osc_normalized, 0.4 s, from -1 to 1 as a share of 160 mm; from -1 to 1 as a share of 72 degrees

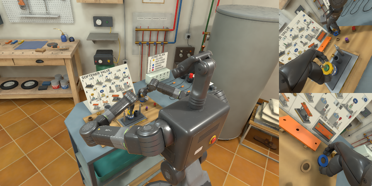R 607 -211 27, 0 0 -100, 100 4 0, 46, tips 15 16 124, 23 77 126, 6 77 125, -10 40 66, -22 39 59. L 462 10 103, 0 0 -100, -89 45 0, 43, tips 14 -13 124, 24 -71 126, 6 -71 125, -10 -43 56, -22 -42 51. Base. Camera -308 538 908, 65 -51 -57, -60 -80 3

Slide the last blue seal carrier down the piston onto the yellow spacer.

[-0.002, 0.002, -0.010, 0.000, 0.000, 0.000, 0.48, 0.000, 0.015, 0.000, 0.000, -0.038, 0.000, 0.006, -0.038, 0.000, 0.000, 0.000, 0.000, 0.000, 0.000, 0.000, 0.019, 0.057, 0.242, -0.011, -0.031, 0.011, -0.55, 0.006, 0.075, 0.000, 0.000, -0.114, 0.000, 0.000, -0.109, 0.000, 0.001, 0.015, 0.040, 0.003, 0.013, 0.031, 0.000, 0.000, 0.000]
